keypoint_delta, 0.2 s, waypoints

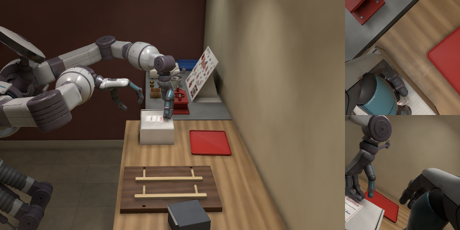R -172 645 1623, 50 87 4, 86 -50 6, 59, tips 22 18 153, 30 98 155, 5 98 154. L -5 747 1744, -6 68 -73, -10 -73 -68, 18, tips 22 -38 153, 30 -78 155, 7 -76 154. Base. Camera 866, 1 40 92, 100 -3 0

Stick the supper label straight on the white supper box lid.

R501500500496503500504499500t500500500i500500500m500500500 L484504513499496496500503502t500500500i500500500m500491503 B500500500
